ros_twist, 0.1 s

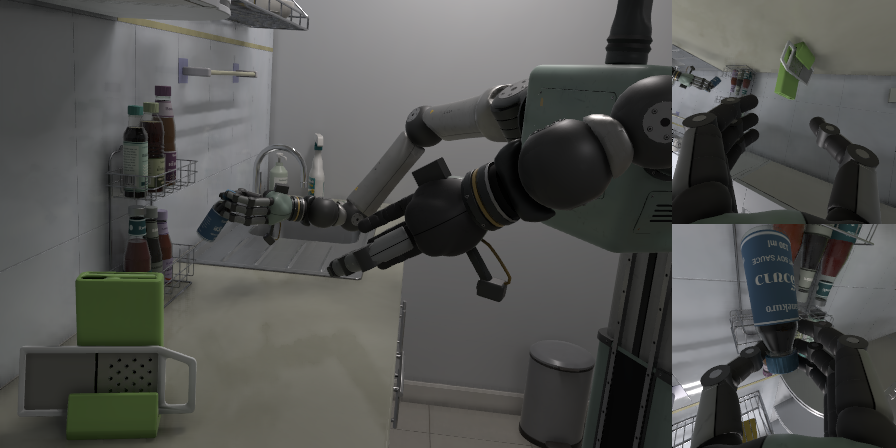R 606 -561 210, 98 12 13, -9 97 -23, 23, tips 0 -24 144, 23 23 147, 0 16 146, -23 14 145. L 546 253 319, 53 -67 -52, 72 68 -14, 60, tips 0 40 145, 23 -37 146, 0 -38 147, -23 -38 146. Base. Camera 755 886 502, -26 -94 -22, -96 26 6

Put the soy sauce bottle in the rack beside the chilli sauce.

right_twist: {linear: {x: 0.029, y: -0.013, z: 0.000}, angular: {x: 0.00, y: 0.00, z: 0.00}}
right_gripper: {position: 0.008}
right_thumb: {thumb_x: 0.000, thumb_y: 0.000, thumb_z: 0.000}
right_index: {index_x: 0.000, index_y: 0.000, index_z: 0.000}
right_middle: {middle_x: 0.000, middle_y: 0.000, middle_z: 0.000}
right_ring: {ring_x: 0.000, ring_y: 0.000, ring_z: 0.000}
left_twist: {linear: {x: 0.000, y: 0.000, z: 0.000}, angular: {x: 0.00, y: 0.00, z: 0.00}}
left_gripper: {position: 0.060}
left_thumb: {thumb_x: 0.000, thumb_y: 0.000, thumb_z: 0.000}
left_index: {index_x: 0.000, index_y: 0.000, index_z: 0.000}
left_middle: {middle_x: 0.000, middle_y: 0.000, middle_z: 0.000}
left_ring: {ring_x: 0.000, ring_y: 0.000, ring_z: 0.000}
cmd_vel: {linear: {x: 0.000, y: 0.000}, angular: {z: 0.00}}
